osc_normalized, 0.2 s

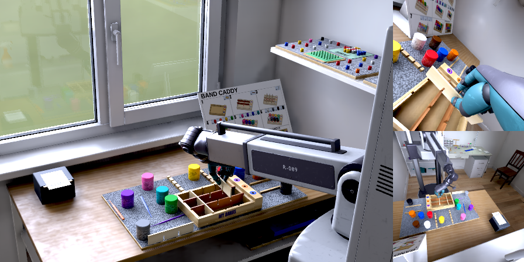R 645 -150 110, -3 -8 -100, -14 -99 8, 0, tips 16 43 122, 24 58 122, 6 54 124, -8 28 65, -17 31 56. Base. Camera -386 1013 1000, 64 -65 -41, -70 -71 3

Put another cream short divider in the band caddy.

[-0.022, 0.109, -0.087, -0.003, 0.004, 0.019, 1.00, 0.000, 0.000, 0.000, 0.000, 0.000, 0.000, -0.001, -0.009, -0.008, 0.001, 0.005, -0.007, 0.000, 0.000, 0.000, 0.000, 0.000, 0.000]
